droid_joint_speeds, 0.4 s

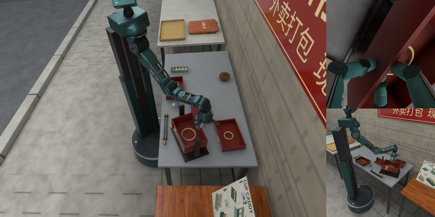R joints -10 39 66 18 -98 121, 566 72 962, -14 -33 -93, -26 -90 35, 2, tips 0 -16 150, 5 3 151, -5 3 151. Torso joints 776. Base. Camera 1144 -521 2121, -57 33 -75, 60 80 -10

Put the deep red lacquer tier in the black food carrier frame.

[0.01, 0.14, -0.30, -0.02, 0.11, -0.05, 0.73, 0.000, 0.000, 0.000, 0.000, 0.000, 0.000, 0.000, 0.000, 0.000, 0.000, 0.000, 0.000, 0.002]
